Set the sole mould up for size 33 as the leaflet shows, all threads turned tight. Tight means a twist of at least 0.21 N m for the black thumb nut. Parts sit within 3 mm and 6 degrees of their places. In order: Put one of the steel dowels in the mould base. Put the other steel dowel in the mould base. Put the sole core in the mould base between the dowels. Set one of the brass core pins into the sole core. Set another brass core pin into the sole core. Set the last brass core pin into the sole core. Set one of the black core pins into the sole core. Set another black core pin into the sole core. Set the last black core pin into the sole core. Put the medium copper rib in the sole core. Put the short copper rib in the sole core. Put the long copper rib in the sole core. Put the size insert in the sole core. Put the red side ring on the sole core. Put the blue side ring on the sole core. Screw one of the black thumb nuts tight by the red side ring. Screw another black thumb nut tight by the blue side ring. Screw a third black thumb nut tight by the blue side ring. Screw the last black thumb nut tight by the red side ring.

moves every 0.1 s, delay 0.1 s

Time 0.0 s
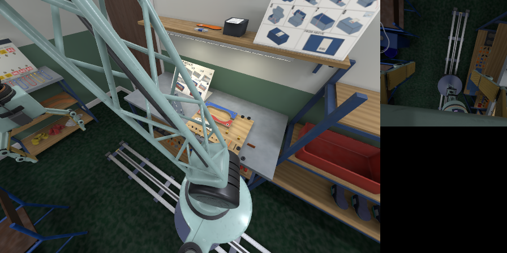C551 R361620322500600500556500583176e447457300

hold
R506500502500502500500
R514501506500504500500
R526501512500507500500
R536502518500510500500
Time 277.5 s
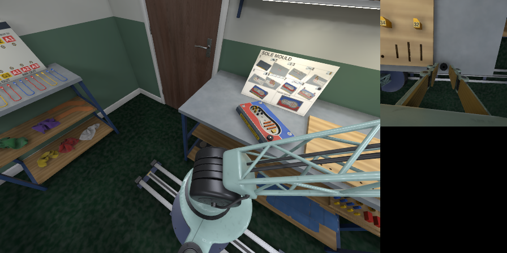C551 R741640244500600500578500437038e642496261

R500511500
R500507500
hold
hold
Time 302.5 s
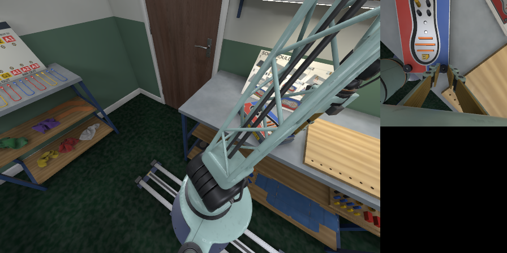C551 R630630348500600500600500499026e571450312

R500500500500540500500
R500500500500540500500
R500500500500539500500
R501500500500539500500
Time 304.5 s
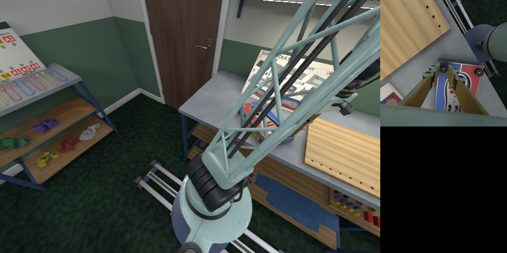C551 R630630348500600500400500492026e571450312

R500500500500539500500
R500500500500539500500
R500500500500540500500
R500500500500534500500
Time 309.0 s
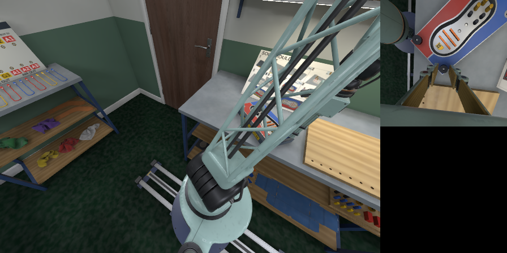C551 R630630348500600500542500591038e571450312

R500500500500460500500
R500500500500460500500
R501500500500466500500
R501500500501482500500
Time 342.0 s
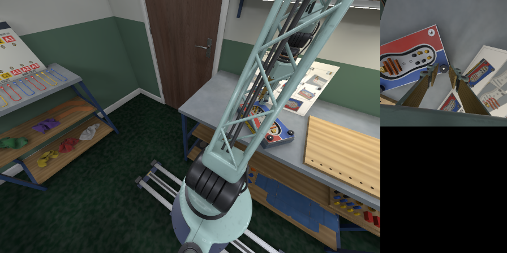C551 R614629410500600500504500600038e566459345

R500500500500460500500
R500500500500460500500
R500500500500466500500
R500500500500482500500
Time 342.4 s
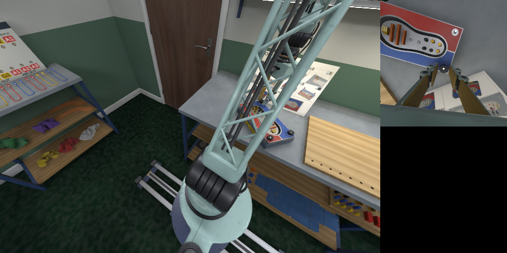C551 R614629410500600500446500584038e566459345

hold
hold
R500500500500506500462
R500500500500512500500
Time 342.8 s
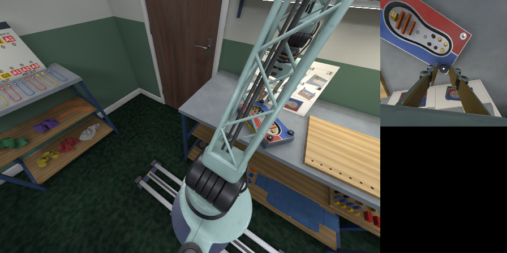C551 R614629410500600500439500580038e566459345

R500500500500519500500
R500500500500525500500
R500500500500532500500
R500500500500537500500
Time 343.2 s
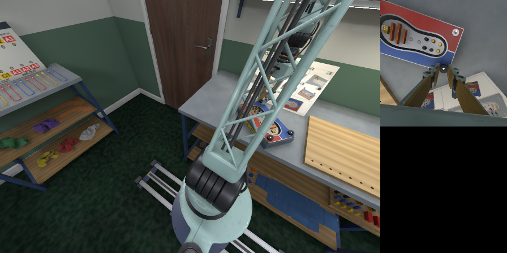C551 R614629410500600500468500595026e566459345

R500500500500539500500
R500500500500540500500
R500500500500540500500
R500500500500540500500
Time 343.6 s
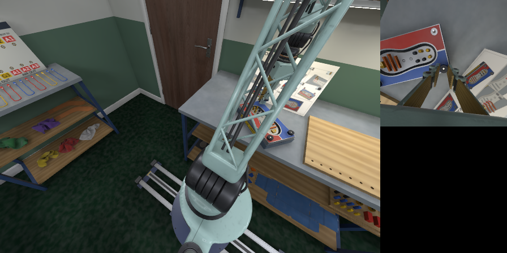C551 R614629410500600500527500596026e566459345

R500500500500539500500
R500500500500539500500
R500500500500540500500
R500500500500540500500
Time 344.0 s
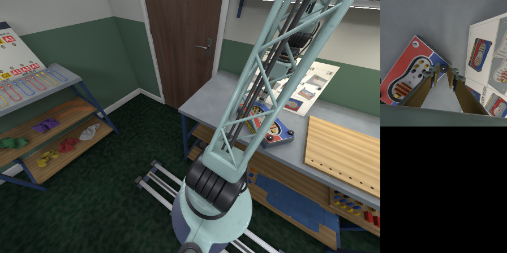C551 R614630410500600500577500563026e566459345

R500500500500539500500
R500500500500539500500
R500500500500540500500
R500500500500540500500
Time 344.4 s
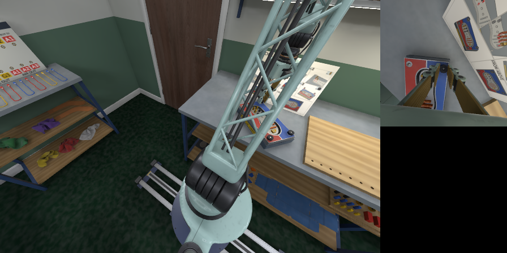C551 R614630410500600500600500507026e566459345

R500500500500539500500
R500500500500539500500
R500500500500539500500
R500500500500540500500
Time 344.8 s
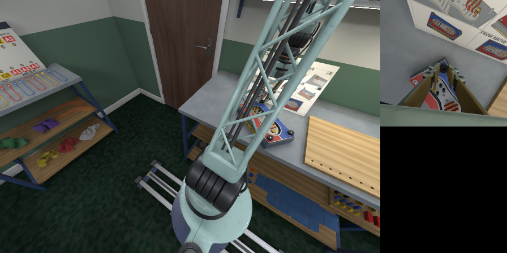C551 R614630410500600500586500449026e566459345

R500500500500540500500
R500500500500539500500
R500500500500539500500
R500500500500540500500
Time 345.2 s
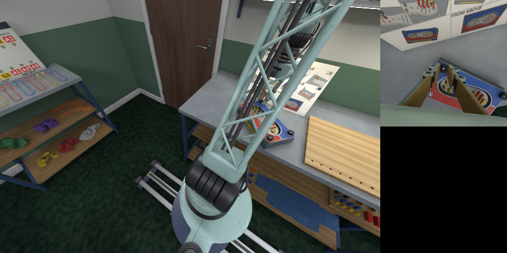C551 R614630410500600500542500409026e566459345

R500500500500540500500
R500500500500539500500
R500500500500539500500
R500500500500540500500
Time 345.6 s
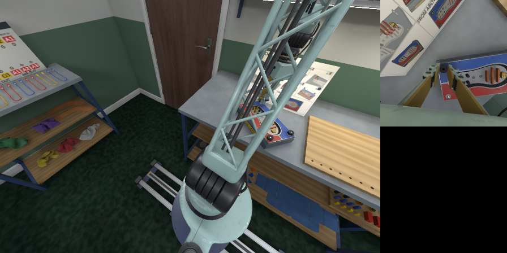C551 R614630410500600500482500402026e566459345

R500500500500540500500
R500500500500539500500
R501500500500539500500
R500500500500540500500
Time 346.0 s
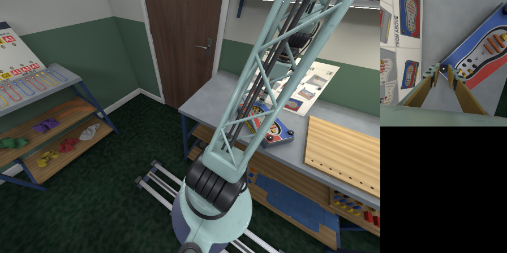C551 R614630410500600500429500429026e566459345

R500500500500540500500
R500500500500539500500
R500500500500539500500
R500500500500540500500
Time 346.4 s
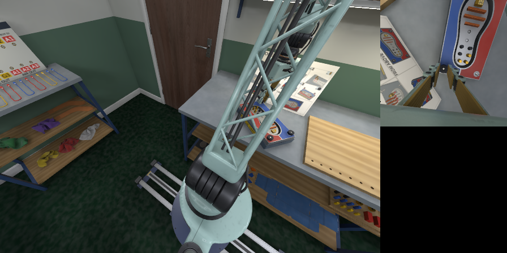C551 R614630410500600500401500483026e566459345

R500500500500540500500
R500500500500533500500
R500500500500517500500
hold
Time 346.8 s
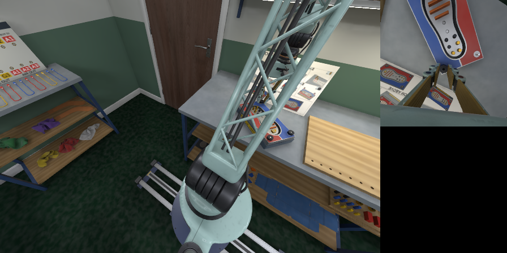C551 R614630410500600500406500535026e566459345

hold
R500500500500499500512
R500500500500496500500
R500500500500489500500
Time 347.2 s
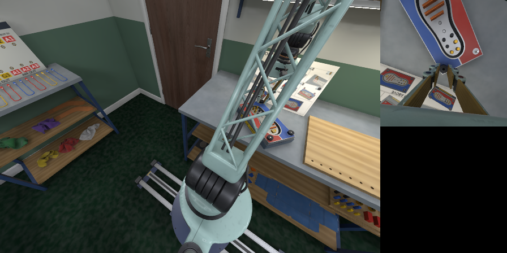C551 R614630410500600500406500535032e566459345

R500500500500481500500
R500500500500471500500
R500500500500463500500
R500500500500460500500
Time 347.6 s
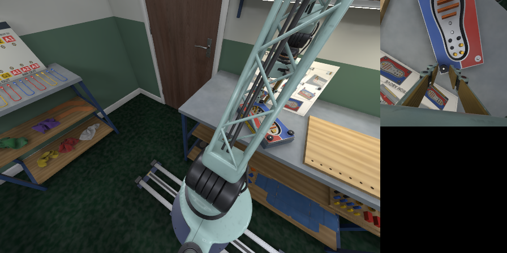C551 R614630410500600500400500500038e566459345

R500500500500459500500
R500500500500459500500
R500500500500460500500
R500500500500460500500
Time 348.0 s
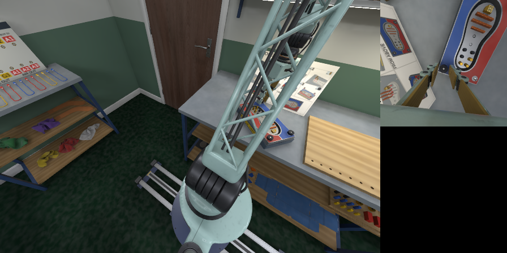C551 R614630410500600500419500441038e566459345

R500500500500460500500
R500500500500460500500
R500500500500460500500
R500500500500460500500
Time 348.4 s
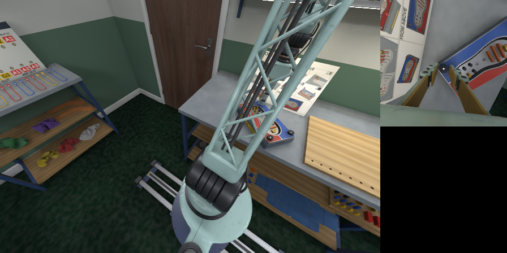C551 R614630410500600500468500405038e566459345

R500500500500460500500
R500500500499459500500
R500500500499459500500
R500500500500460500500
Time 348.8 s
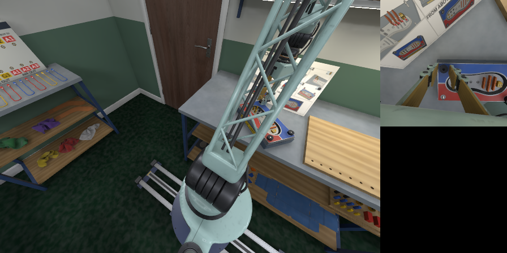C551 R614630410500600500530500405038e566459345

R500500499500460500500
R500500500500460500500
R500500500500460500500
R500500500500460500500
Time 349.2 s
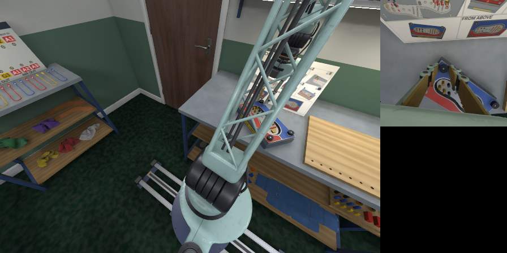C551 R614630410500600500580500440038e566459345

R500500500500460500500
R500500500500460500500
R500500500500459500500
R500500500500459500500
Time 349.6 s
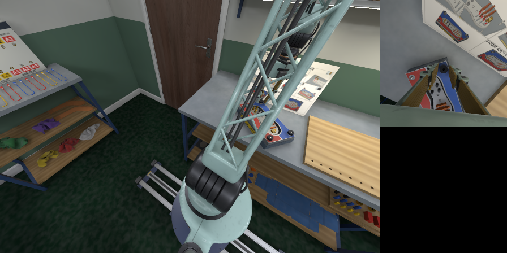C551 R614630410500600500600500505038e566459345

R500500500500460500500
R500500500500460500500
R500500500500460500500
R500500500500460500500
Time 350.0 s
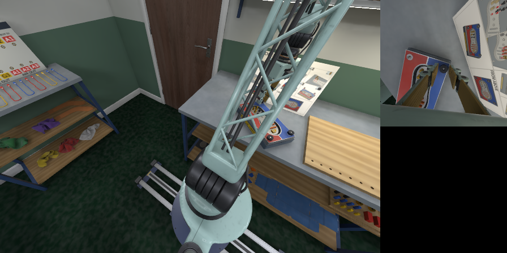C551 R614630410500600500583500556038e566459345

R500500500500460500500
R500500500500460500500
R500500500500460500500
R500500500500460500500
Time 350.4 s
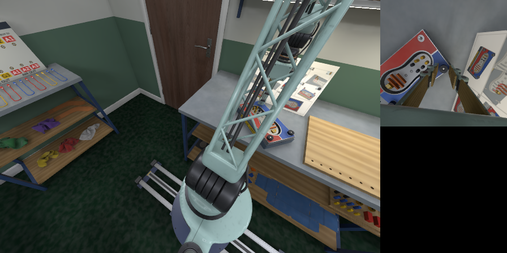C551 R614630410500600500535500594038e566459345

R500500500500459500500
R500500500500459500500
R500500500500460500500
R500500500500460500500
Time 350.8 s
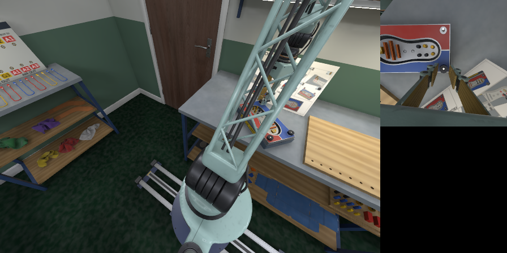C551 R614630410500600500473500596038e566459345

R500500500500466500500
R500500500500482500500
hold
hold
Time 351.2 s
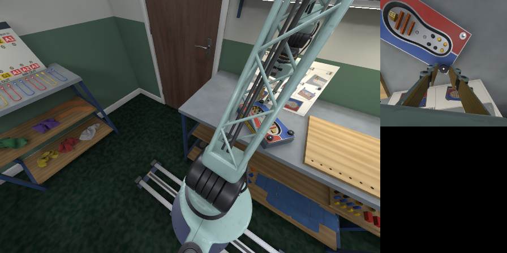C551 R614630410500600500438500579038e566459345

R500500500500506500462
R500500500500512500500
R500500500500519500500
R500500500500525500500
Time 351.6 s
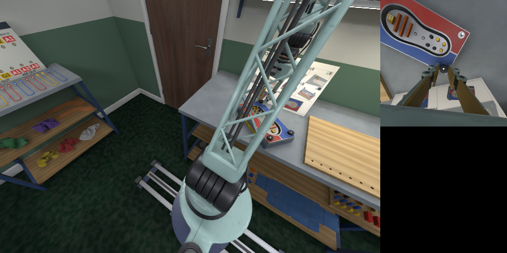C551 R614630410500600500449500586027e566459345

R500500500500532500500
R500500500500537500500
R500500500500539500500
R500500500500540500500
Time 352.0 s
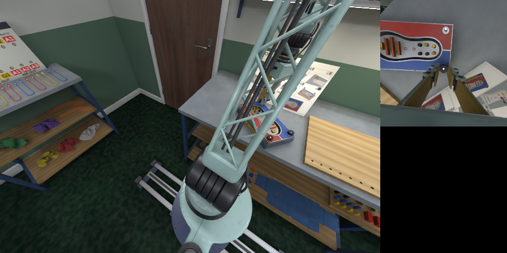C551 R614630410500600500497500600026e566459345

R500500500500539500500
R500500500500539500500
R500500500500540500500
R500500500500540500500
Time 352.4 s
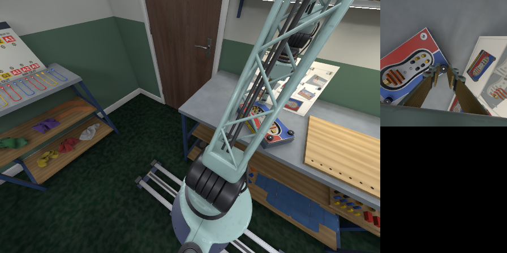C551 R614630410500600500555500584026e566459345

R500500500500539500500
R500500500500539500500
R500500500500540500500
R500500500500540500500
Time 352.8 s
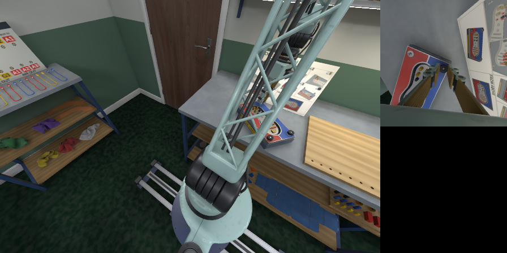C551 R614630410500600500593500537026e566459345

R500500500500539500500
R500500500500539500500
R500500500500540500500
R500500500500540500500
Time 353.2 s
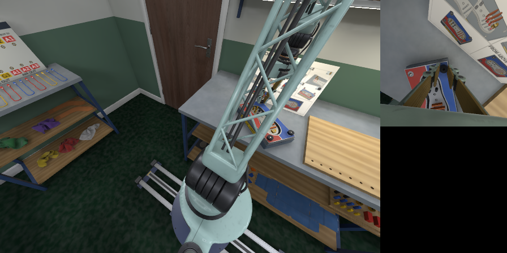C551 R614630410500600500597500478026e566459345

R500500500500539500500
R500500500500539500500
R500500500500540500500
R500500500500540500500
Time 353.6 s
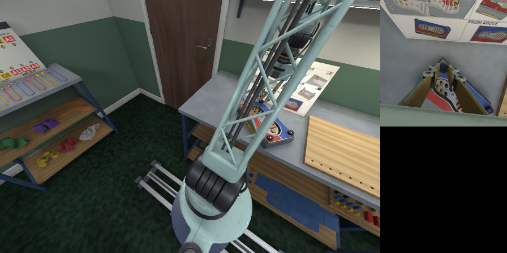C551 R614630410500600500567500426026e566459345

R500500500500539500500
R500500500500540500500
R500500500500540500500
R500500500500539500500
